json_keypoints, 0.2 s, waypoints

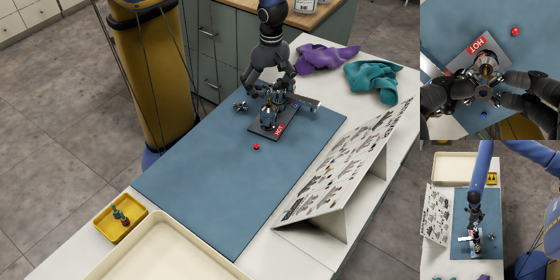R 639 -41 176, 0 0 -100, -43 -90 0, 30, tips 0 -28 158, 15 25 160, -15 24 159. Camera 1189 -670 885, -54 39 -74, 64 76 -7
{"arm": {"points": [638.4, -41.2, 296.3, 649.3, -18.5, 176.3, 628.0, -63.6, 176.2], "thumb": [0.0, -28.0, 157.8], "index": [15.2, 25.3, 160.0], "middle": [-15.2, 23.5, 159.5]}}

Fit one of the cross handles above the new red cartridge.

{"arm": {"points": [639.0, -41.7, 290.0, 646.5, -25.6, 170.0, 632.0, -57.4, 170.0], "thumb": [0.0, -21.3, 154.9], "index": [15.2, 17.8, 157.2], "middle": [-15.2, 19.0, 157.5]}}
